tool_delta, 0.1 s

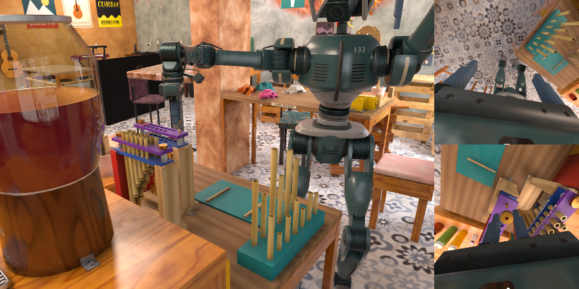R -139 275 1016, 0 100 1, -5 1 -100, 25. L 494 3 822, 0 100 0, -96 0 29, 110. Base. Camera 615, -1 34 94, 100 2 0

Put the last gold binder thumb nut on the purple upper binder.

R500500503499500499495 L500500500 B500500500
